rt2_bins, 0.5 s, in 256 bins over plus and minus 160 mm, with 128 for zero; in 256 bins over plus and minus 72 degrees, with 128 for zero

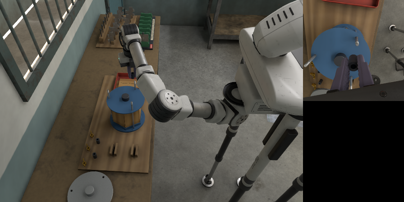R 682 -200 1100, 0 1 -100, -95 -30 0, 16. Camera 585 653 1829, 0 -68 -73, -100 -2 1

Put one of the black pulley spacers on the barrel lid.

0 124 117 123 128 128 128 255
